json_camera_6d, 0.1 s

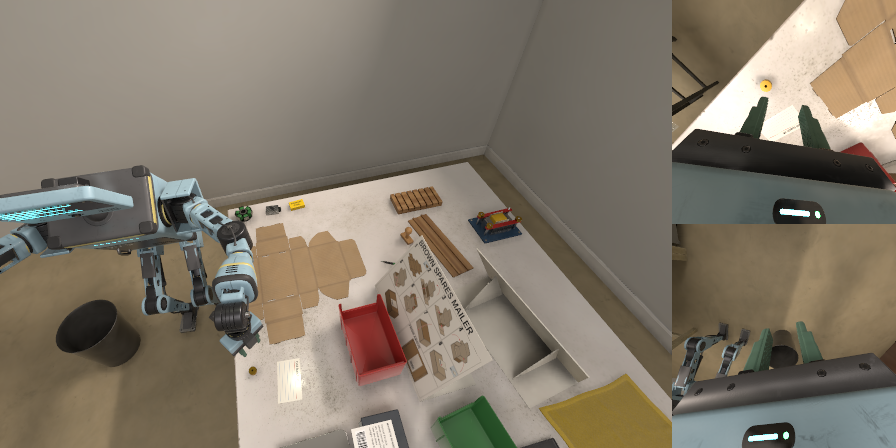R -1042 520 858, 3 66 75, -73 53 -43, 34. L -264 374 981, 3 66 75, 63 -60 49, 44. Base. Camera 1107, -3 -66 -75
{"right": {"position": [-1.042, 0.520, 0.858], "rotation": [0.681, 0.534, -0.500, -0.731, 0.528, -0.432], "gripper": 0.034}, "left": {"position": [-0.264, 0.374, 0.981], "rotation": [-0.773, -0.464, 0.433, 0.634, -0.596, 0.492], "gripper": 0.044}, "base": [0.000, 0.000, 0.000]}

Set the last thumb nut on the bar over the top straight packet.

{"right": {"position": [-1.042, 0.520, 0.858], "rotation": [0.681, 0.534, -0.501, -0.731, 0.528, -0.432], "gripper": 0.034}, "left": {"position": [-0.267, 0.388, 0.984], "rotation": [-0.962, -0.188, 0.198, 0.272, -0.734, 0.623], "gripper": 0.044}, "base": [0.000, 0.000, 0.000]}
